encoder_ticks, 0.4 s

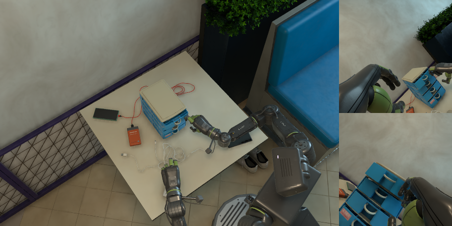R joints 60 35 -80 108 -28 -67 92, 607 -87 139, 81 5 -59, 58 3 81, 30, tips 16 16 107, 16 78 107, 6 44 74, -10 40 66, -21 39 60. L joints 127 84 -111 122 115 -23 -13, 462 216 328, 49 -46 -74, -53 52 -67, 32, tips 15 -23 124, 24 -70 125, 6 -70 125, -10 -40 66, -21 -39 60. Torso joints 307. Base. Camera 83 658 1812, 33 -38 -86, -78 -63 -2
2725,2450,1133,3275,1734,1282,3093,30,16,16,107,16,78,107,6,44,74,-10,40,66,-21,39,60,3497,3005,786,3438,3353,1783,1897,32,15,-23,124,24,-70,125,6,-70,125,-10,-40,66,-21,-39,60,307,0,0,2048

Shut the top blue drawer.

2731,2446,1144,3234,1738,1320,3100,31,16,15,107,16,78,108,6,44,74,-10,41,66,-21,39,59,3497,3005,786,3438,3354,1783,1897,32,15,-23,124,24,-71,125,6,-70,125,-10,-40,66,-21,-39,59,307,0,0,2048
